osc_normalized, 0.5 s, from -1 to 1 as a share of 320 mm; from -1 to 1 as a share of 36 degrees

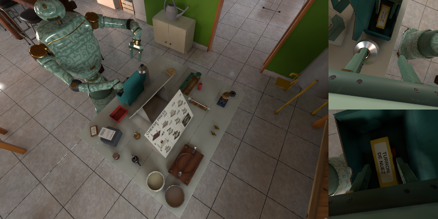R 529 41 62, -2 41 -91, 100 2 -1, 58. L 492 231 272, 5 -40 -91, -99 -11 0, 69. Base. Camera 1301 -422 1156, -32 38 -87, 81 58 -4

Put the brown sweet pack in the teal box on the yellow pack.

[-0.033, -0.130, 0.171, -0.010, 0.003, -0.288, -0.44, -0.063, -0.021, -0.044, -0.018, -0.013, 0.529, -0.26, 0.000, 0.000, 0.000]
